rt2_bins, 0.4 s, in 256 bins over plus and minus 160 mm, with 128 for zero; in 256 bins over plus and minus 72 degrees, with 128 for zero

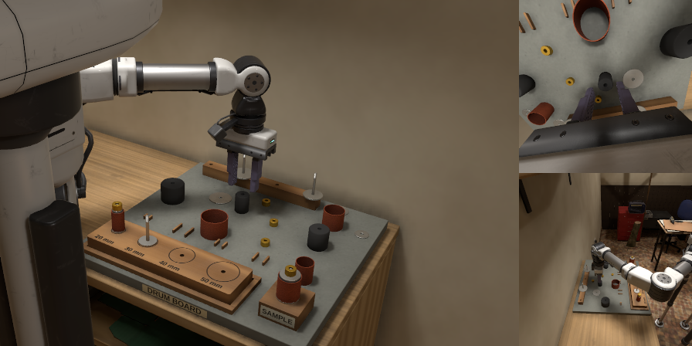R 765 -9 892, 0 0 -100, 1 100 0, 40. Base. Camera -163 -486 1455, 80 38 -46, 46 -89 7

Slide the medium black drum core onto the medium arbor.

0 127 128 113 128 128 128 163 128 128 128
